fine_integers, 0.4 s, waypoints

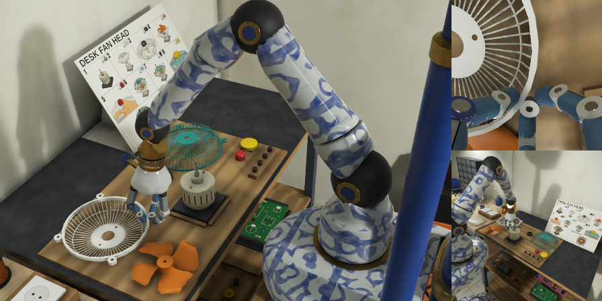R 523 68 46, 10 11 -99, -70 -70 -14, 19, tips 0 -16 147, 15 9 147, -15 9 146. Base. Camera -107 801 960, 39 -69 -61, -88 -47 -4
52336,6796,4573,-27770,11472,-734,1860,0,-1648,14691,1540,857,14679,-1523,920,14647,0,0,0

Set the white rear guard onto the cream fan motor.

52329,6787,4570,-27771,11472,-734,0,0,335,13649,-924,-529,13047,900,-484,13109,29,-9,0
